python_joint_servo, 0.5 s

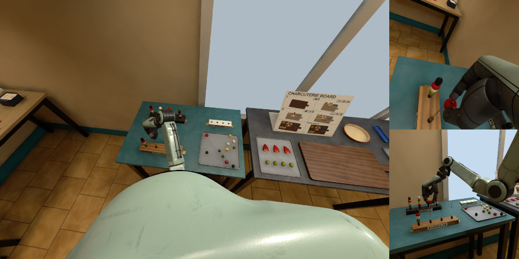R joints 5 15 100 28 -89 -30, 621 70 180, -8 12 -99, 83 56 0, 9, tips 20 36 149, 21 74 150, 8 54 76, -13 51 67. Torso joints 779. Base. Camera 97 -25 927, 53 -19 -83, -34 -94 0
arm.servo_j([0.086, 0.269, 1.749, 0.482, -1.553, -0.523])
arm.gripper.move(0.009)
arm.move_thumb(0.020, 0.036, 0.149)
arm.move_index(0.021, 0.074, 0.150)
arm.move_middle(0.008, 0.054, 0.076)
arm.move_ring(-0.013, 0.051, 0.067)
torso.move(0.779)
base.move(0.000, 0.000, 0.000)

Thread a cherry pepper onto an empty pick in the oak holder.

arm.servo_j([0.066, 0.252, 1.717, 0.469, -1.498, -0.522])
arm.gripper.move(0.000)
arm.move_thumb(0.021, 0.050, 0.145)
arm.move_index(0.023, 0.062, 0.147)
arm.move_ring(-0.013, 0.051, 0.068)
